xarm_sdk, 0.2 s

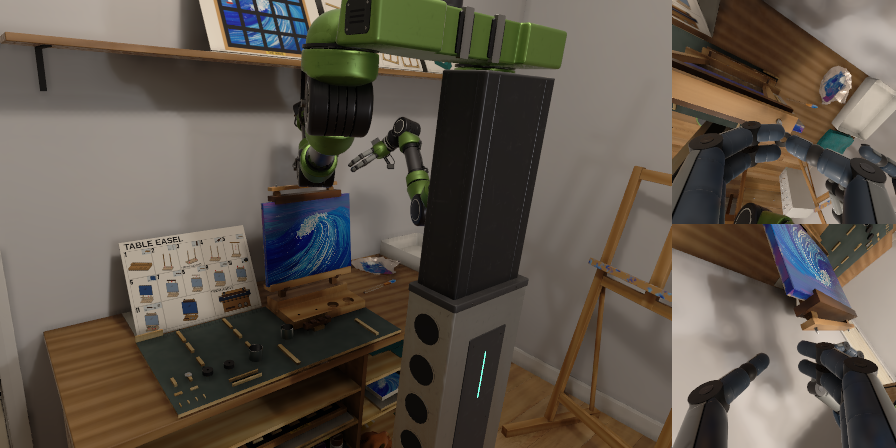R 653 -315 486, 42 70 -58, -68 67 31, 30, tips 0 -25 146, 12 23 146, -12 23 146. L 658 -204 481, -8 -20 -98, 37 -92 15, 2, tips 0 10 130, 12 -8 131, -12 -10 131. Base. Camera -619 762 773, 75 -59 -29, -61 -79 6
right.set_servo_cartesian([653.1, -315.3, 486.0, 152.1, 48.8, -156.3])
right.set_gripper_position(203)
right.move_thumb(0.0, -24.6, 145.7)
right.move_index(11.5, 22.7, 146.2)
right.move_middle(-11.5, 22.6, 146.1)
left.set_servo_cartesian([658.1, -203.6, 481.1, 171.1, 8.4, 20.6])
left.set_gripper_position(14)
left.move_thumb(0.0, 10.3, 130.1)
left.move_index(11.5, -8.1, 131.0)
left.move_middle(-11.5, -9.7, 131.2)
base.move(0.0, 0.0, 0.0)

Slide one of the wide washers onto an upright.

right.set_servo_cartesian([653.2, -315.0, 486.0, 152.1, 48.8, -156.3])
right.set_gripper_position(205)
right.move_thumb(0.0, -24.3, 145.8)
right.move_index(11.5, 22.8, 146.1)
right.move_middle(-11.5, 22.7, 146.1)
left.set_servo_cartesian([656.5, -203.8, 461.1, 171.8, 9.1, 20.6])
left.set_gripper_position(0)
left.move_thumb(0.0, 5.4, 127.1)
left.move_index(11.5, -4.9, 129.3)
left.move_middle(-11.5, -6.5, 129.9)
